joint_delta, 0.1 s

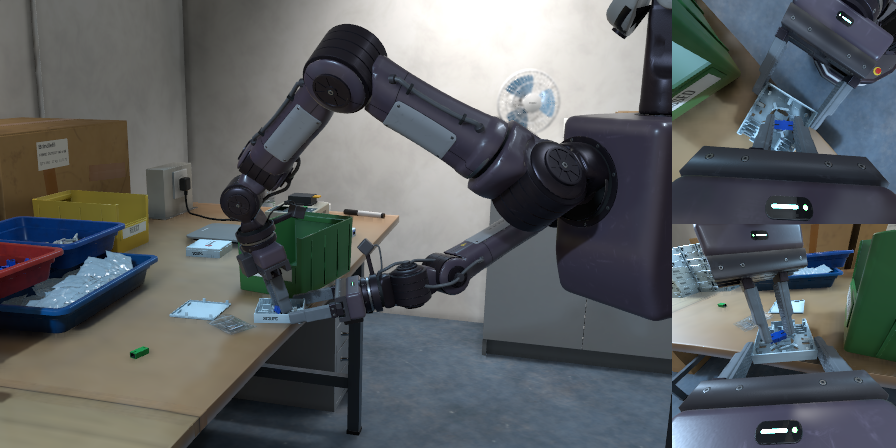R joints 73 -17 -115 66 14 -26 -91, 477 387 14, 49 84 -22, 86 -51 0, 85. L joints -37 133 2 89 -35 50 -147, 485 417 27, -3 -33 -94, -100 6 1, 27. Torso joints 527. Camera -578 909 428, 85 -48 -21, -49 -87 1

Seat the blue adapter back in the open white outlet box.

R500499500499499500500494 L510502497501496507501490
